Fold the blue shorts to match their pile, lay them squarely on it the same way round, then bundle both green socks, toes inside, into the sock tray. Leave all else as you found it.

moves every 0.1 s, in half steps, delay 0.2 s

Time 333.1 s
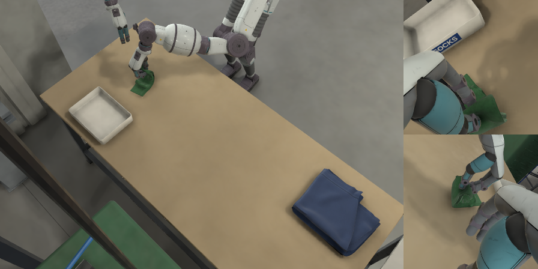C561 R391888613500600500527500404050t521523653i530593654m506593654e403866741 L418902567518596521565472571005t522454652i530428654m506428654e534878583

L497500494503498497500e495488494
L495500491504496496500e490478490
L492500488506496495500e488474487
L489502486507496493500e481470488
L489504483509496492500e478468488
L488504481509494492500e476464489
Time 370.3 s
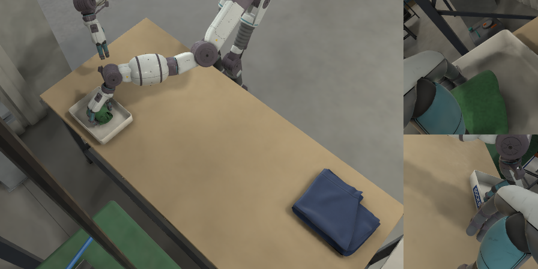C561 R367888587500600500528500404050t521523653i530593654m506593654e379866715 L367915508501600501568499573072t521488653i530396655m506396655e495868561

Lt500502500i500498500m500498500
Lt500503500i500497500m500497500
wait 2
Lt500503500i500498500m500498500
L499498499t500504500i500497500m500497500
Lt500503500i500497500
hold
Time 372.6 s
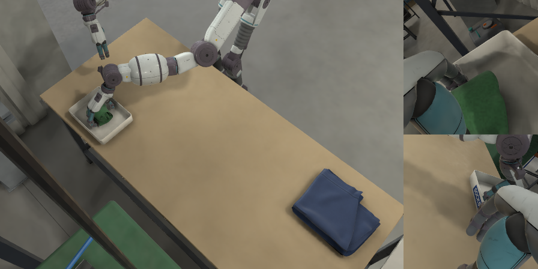C561 R367888587500600500528500404050t521523653i530593654m506593654e379866715 L367915508501600501568499573104t521504653i530380655m506380655e495868561

L501500499500500500500
hold
L500500500
hold
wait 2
L499494499
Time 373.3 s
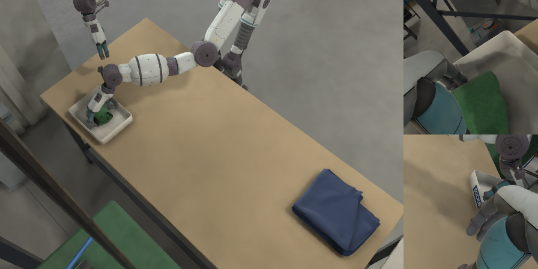C561 R367888587500600500528500404050t521523653i530593654m506593654e379866715 L367915508500600501568499574104t521504653i530380655m506379655e495868561

L497486497
L496478496
L495472494
L496462496
L497452497
L500444497
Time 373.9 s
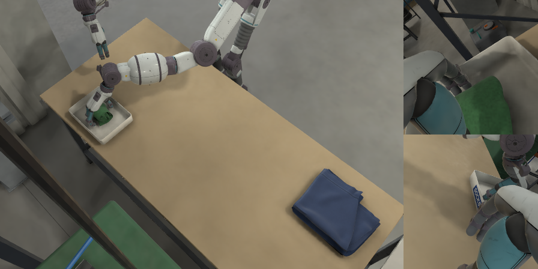C561 R367888587500600500528500404050t521523653i530593654m506593654e379866715 L366911507500600501568499574104t521504653i530380655m506379655e494866560

L502438496
L504444496500502500500
L504454496500506500500
L511466495500514500500e515486481
L517472492500518500500e522490477
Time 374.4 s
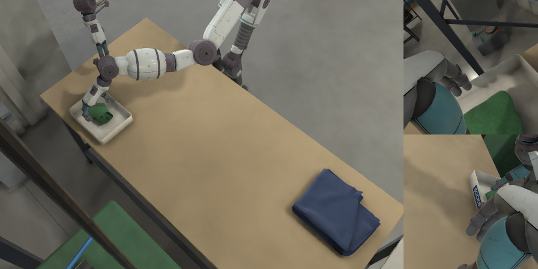C561 R367888587500600500528500404050t521523653i530593654m506593654e379866715 L366897506500600501568500573104t521504653i530380655m506379655e494861558

L526476489500520500500
L531480490500522500500
L536480488500522500500
L540482487500522500500
L546484487501522499500
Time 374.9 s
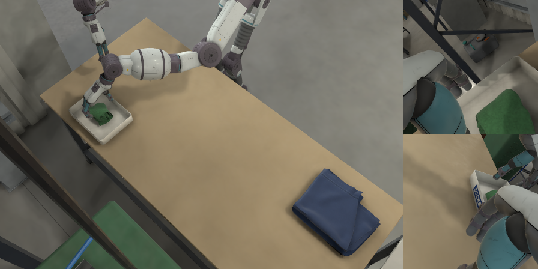C561 R367888587500600500528500404050t521523653i530593654m506593654e379866715 L371890504500600500579500562104t521504653i530380655m506379655e500860552

L550484486501520499500
L553486486503520500500
L554488485501522501500
L556488486500522500500
L554490488500520500500
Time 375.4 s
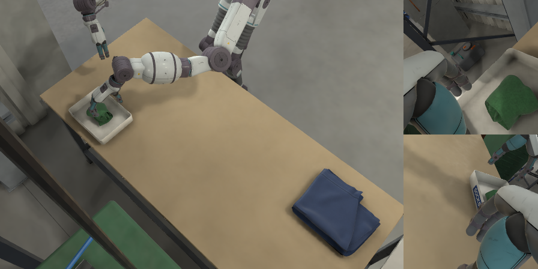C561 R367888587500600500528500404050t521523653i530593654m506593654e379866715 L383886501500600500589500546104t521504653i530380655m506379655e511862546

L553488489503520500500
L553490489503520500500
L554492490504520502500
L555494492504520504500
L560492491504520504500
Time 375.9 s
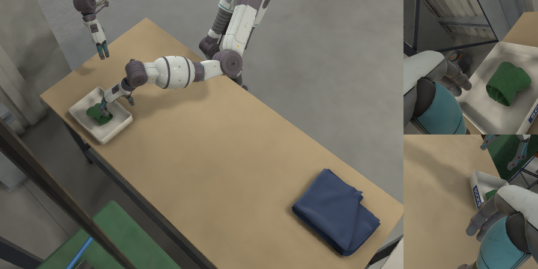C561 R367888587500600500528500404050t521523653i530593654m506593654e379866715 L397883498499600499596501528104t521504653i530380655m506379655e524864542

L561492495504520504500
L557494496506518503500e551502487
L552496497506516503500
L544498497506514503500
L537500498504510502500
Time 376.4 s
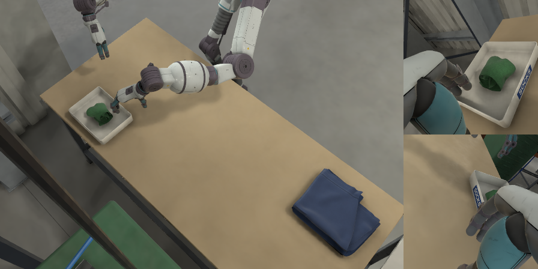C561 R367888587500600500528500404050t521523653i530593654m506593654e379866715 L412881497495600503599504511104t521504653i530380655m506379655e537866539

L526500498501508501500
L518498499501506501500
L510500502
hold
hold
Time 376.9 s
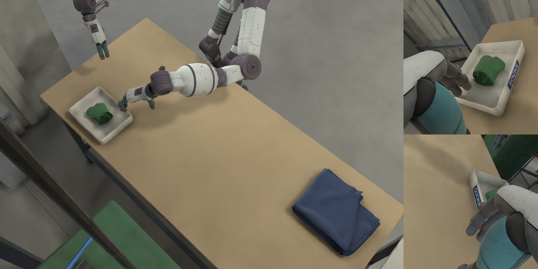C561 R367888587500600500528500404050t521523653i530593654m506593654e379866715 L420880497493600505600507502104t521504653i530380655m506379655e544867538

L499500499
Rt500499500i500501500m500501500 L500500500
R501498501 L503500503
R503498503t500498500i500502500m500502500 L505498506t500501500i500499500
R503496506500502500500t500498500i500502500 L510498510
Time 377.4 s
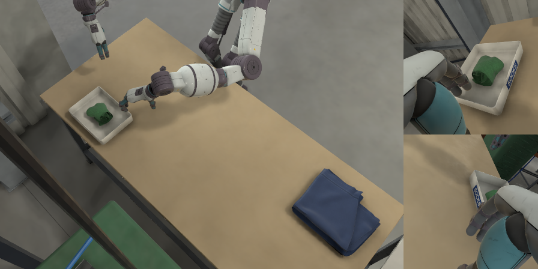C561 R367888587500600500528500404051t521522653i530593654m506594654e379866715 L421880497493600506600507502104t521504653i530380655m506379655e545867538

R504494507 L511496514t500501500i500499500m500499500
R505492509500502500500t500497500i500503500m500503500 L515496519
R505490509500502500500t500498500i500502500m500502500 L516494523499502499500t500501500i500499500m500498500
R505488511500504500500t500495500i500504500m500504500 L520496528
R507486513t500499500i500501500m500501500 L522494529t500502500i500498500m500498500
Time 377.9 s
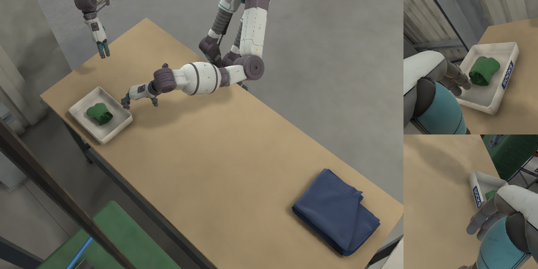C561 R368887588500600500526500404057t521520653i530597654m506597654e379866717 L423880500493600505600507502106t521505653i530379655m506379655e548868538

R510488513500504500500t500496500i500504500m500504500 L525494529501502499500
R510488513t500499500i500501500m500501500 L524492532t500502500i500498500m500498500
R510488513500504500500t500496500i500504500m500504500 L524494532500502500500
R508486514t500499500i500501500m500501500 L524494532499502499500t501501500m500498500
R508486514500504500500t500496500i500504500m500504500 L523492530
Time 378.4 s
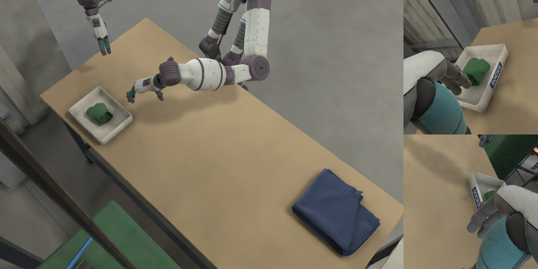C561 R370883592500600500523500403064t521516653i530600654m506600654e379865720 L429878508494600505600506500112t521508653i530376655m506376655e554870538

R510486513t501499500i500501500m500501500 L522492532t500501500i500499500m500498500
R510488513501504499500t501496500i500504500m500504500 L524494532501502499500t500501500
R508488512t500499500i500501500m500501500 L526494531t500502500i500498500m500498500
R507486513500504500500t500496500i500504500m500504500 L525494529
R508486514500504500500t500499500i500501500m500501500 L523494533500502500500t500502500i500499500
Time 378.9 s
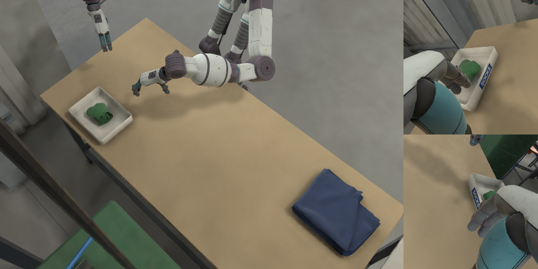C561 R372880595500600500520500402072t522512653i530604654m506605654e379863724 L436876516495600504600505499115t521510653i530374655m505374655e561872539

R508488514500504500500t500496500i500504500m500504500 L523494533499502499500
R510488513t500499500i500501500m500501500 L524492532i499499500m500498500
R510488513500504500500t500496500i500504500m500504500 L523494530
R510486513t500499500i500501500m500501500 L523494530501502499500t500501500
R508488512500504500500t500495500i500504500m500504500 L522494529t500501500i500498500
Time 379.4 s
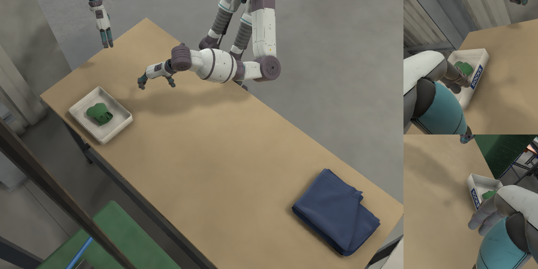C561 R374877599500600500517500402078t521509653i530608654m506608654e378862727 L442875524496600503600504498119t521512652i530373654m505372655e568872540

R505490509t500499500i500501500m500501500 L520494525i500499500
R504492507500502500500t500496500i500504500m500504500 L516496520t500501500i500499500m500499500
R504492507t500499500i500501500m500501500 L512496516499502499500
R503494506500502500500t500495500i500504500m500504500 L508498512
R501496504t500493500i500506500m500506500 L505498509
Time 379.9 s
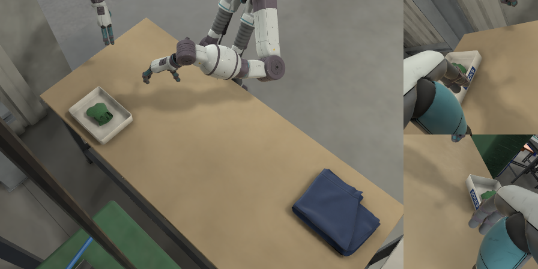C561 R376874601500600500515500401087t521505653i530612655m506612654e378861730 L447873531496600504600504497119t521513652i530371654m505371655e573873540

Rt500490500i500510500m500510500 L504500504
Rt500489500i499507501m500511500
Rt500490499i500510499m500511500 L500500500
Rt500493499i500508499m500508500
hold
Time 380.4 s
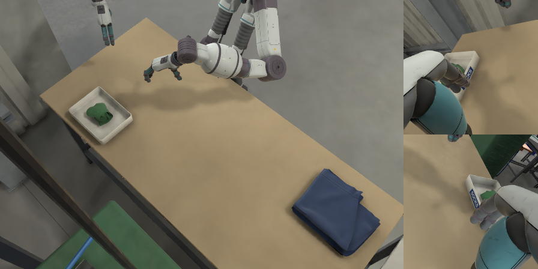C561 R376873602500600500514500401111t521492653i530623655m505624655e378861731 L448873532497600503600503497119t521514652i529372654m505370655e574873541

hold
hold
Rt500499500 E508498
E531492
E565484
E598476
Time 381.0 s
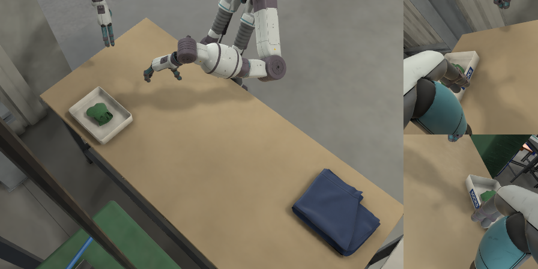C561 R376873602500600500514500401119t521486652i530628654m505630655e378861731 L448873532497600503600503497119t521514652i529372654m505370655e574873540

E620471
E624471
E609474
E577482
hold
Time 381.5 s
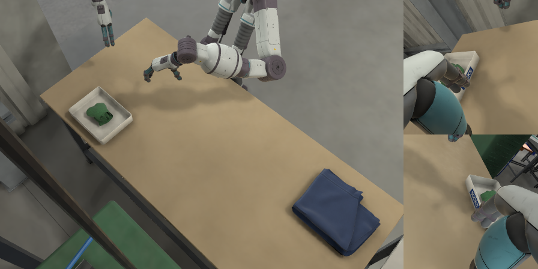C561 R376873602500600500514500401119t521486652i530628654m505630655e378861731 L448873532497600503600503497119t521514652i529372654m505370655e574873540

hold
hold
hold
hold
hold
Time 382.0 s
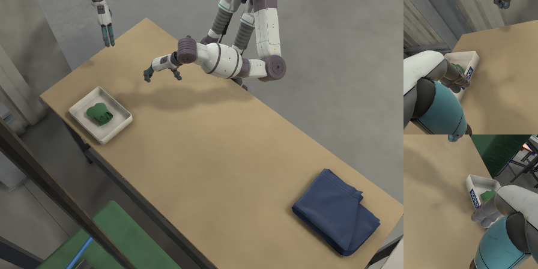C561 R376873602500600500514500401119t521486652i530628654m505630655e378861731 L448873532497600503600503497119t521514652i529372654m505370655e574873540

hold
hold
hold
hold
hold
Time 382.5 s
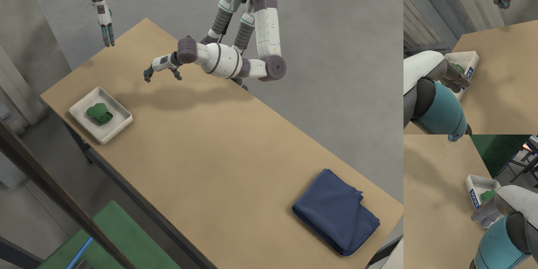C561 R376873602500600500514500401119t521486652i530628654m505630655e378861731 L448873532497600503600503497119t521514652i529372654m505370655e574873540

hold
hold
hold
hold
hold
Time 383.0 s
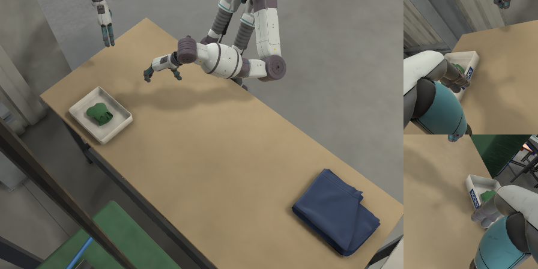C561 R376873602500600500514500401119t521486652i530628654m505630655e378861731 L448873532497600503600503497119t521514652i529372654m505370655e574873540

done
